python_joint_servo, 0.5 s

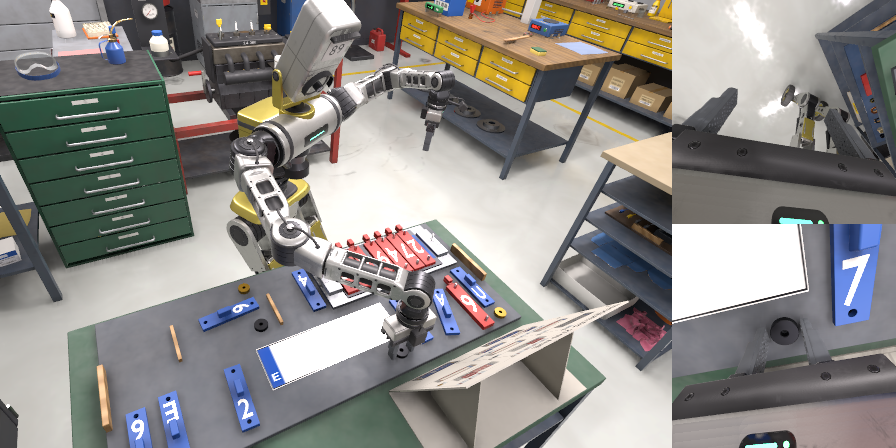R joints 80 34 -80 50 -99 87 -136, 587 -320 24, 0 0 -100, 50 87 0, 40. L joints 143 89 -123 118 101 -107 44, 319 398 184, 0 0 -100, 24 -97 0, 110. Torso joints 388. Base. Camera 716 -914 860, -38 68 -63, 84 54 7
right.servo_j([1.390, 0.599, -1.399, 0.864, -1.727, 1.524, -2.366])
right.gripper.move(0.040)
left.servo_j([2.500, 1.549, -2.147, 2.052, 1.759, -1.873, 0.773])
left.gripper.move(0.110)
torso.move(0.388)
base.move(0.000, 0.000, 0.000)

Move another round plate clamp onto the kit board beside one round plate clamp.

right.servo_j([1.434, 0.635, -1.391, 0.924, -1.716, 1.579, -2.343])
right.gripper.move(0.000)
left.servo_j([2.500, 1.550, -2.146, 2.053, 1.759, -1.874, 0.774])
